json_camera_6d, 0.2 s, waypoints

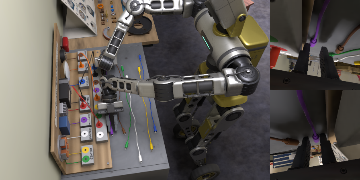R -155 -164 1561, -10 -19 98, -99 12 -8, 19. L -99 171 1302, 10 99 9, 99 -11 10, 20. Base. Camera 1174, -1 -59 -81
{"right": {"position": [-0.155, -0.164, 1.561], "rotation": [0.101, 0.975, 0.200, -0.990, 0.118, -0.076], "gripper": 0.019}, "left": {"position": [-0.099, 0.171, 1.302], "rotation": [-0.112, -0.077, 0.991, 0.989, -0.106, 0.104], "gripper": 0.020}, "base": [0.000, 0.000, 0.000]}

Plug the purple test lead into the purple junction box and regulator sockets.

{"right": {"position": [-0.156, -0.163, 1.561], "rotation": [0.100, 0.974, 0.201, -0.990, 0.118, -0.079], "gripper": 0.019}, "left": {"position": [-0.095, 0.177, 1.310], "rotation": [-0.090, -0.092, 0.992, 0.989, -0.126, 0.078], "gripper": 0.017}, "base": [0.000, 0.000, 0.000]}
